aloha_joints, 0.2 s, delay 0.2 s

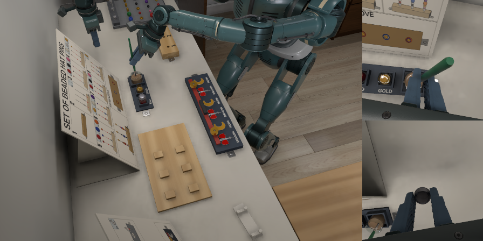R joints 109 46 -104 60 -79 95 -143, 565 -391 118, 1 0 -100, -41 -91 0, 24. L joints 103 -12 -98 66 -102 59 -130, 533 -215 103, 49 -36 -80, -58 -81 0, 7. Torso joints 248. Base. Camera 1024 535 843, -43 -45 -78, -70 72 -3
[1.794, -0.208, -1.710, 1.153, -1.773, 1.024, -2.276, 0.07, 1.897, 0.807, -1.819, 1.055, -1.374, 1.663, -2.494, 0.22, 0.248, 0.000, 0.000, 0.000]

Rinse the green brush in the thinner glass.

[1.793, -0.166, -1.713, 1.190, -1.777, 1.016, -2.279, 0.00, 1.897, 0.807, -1.819, 1.055, -1.373, 1.663, -2.495, 0.16, 0.248, 0.000, 0.000, 0.000]
